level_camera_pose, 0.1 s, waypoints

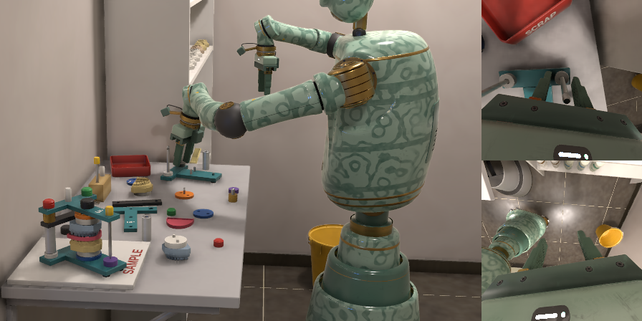R 94 439 2420, 0 100 -1, -26 1 96, 60. L -161 601 2079, -20 97 13, 53 0 85, 40. Base. Camera 1486, 1 28 96, 100 -3 0
R524610855500600499474501596060 L460650770480597513553500585040 B500500500

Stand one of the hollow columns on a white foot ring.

R523610855500600499475500597060 L460650770480597512553501585040 B500501500
